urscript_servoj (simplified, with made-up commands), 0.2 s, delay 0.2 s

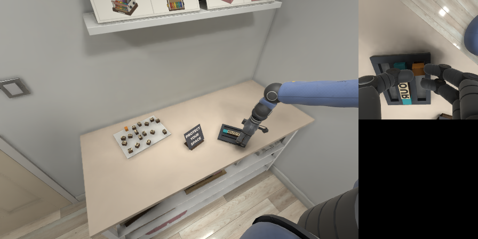R joints 93 79 -120 109 -56 -7 -14, 593 -585 40, 13 8 -99, -64 77 -2, 15, tips 0 -20 158, 15 19 160, -15 15 159. Torso joints 793. Camera 132 -37 812, 68 -23 -70, -32 -95 -1
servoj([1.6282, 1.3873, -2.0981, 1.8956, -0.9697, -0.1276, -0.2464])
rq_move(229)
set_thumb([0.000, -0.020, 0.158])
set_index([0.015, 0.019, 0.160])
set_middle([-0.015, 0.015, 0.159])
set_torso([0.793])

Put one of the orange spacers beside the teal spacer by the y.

servoj([1.6226, 1.3784, -2.0980, 1.8837, -0.9753, -0.1106, -0.2450])
rq_move(254)
set_thumb([0.000, -0.018, 0.157])
set_index([0.015, 0.015, 0.159])
